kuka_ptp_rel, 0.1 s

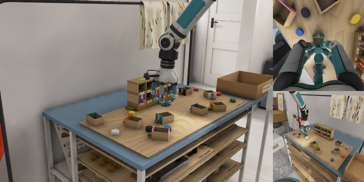R joints -5 34 108 5 36 82, 572 58 102, 2 5 -100, 16 -99 -5, 25, tips 0 -20 147, 20 -6 147, 12 16 148, 13 -17 93, -19 -7 148. Torso joints 655. Base. Camera 83 1043 487, 51 -80 -30, -84 -54 1

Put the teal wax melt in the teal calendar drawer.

PTP_REL {A1 0.03, A2 0.63, A3 -0.03, A4 0.07, A5 -0.59, A6 -0.11}
GRIP(10.3)
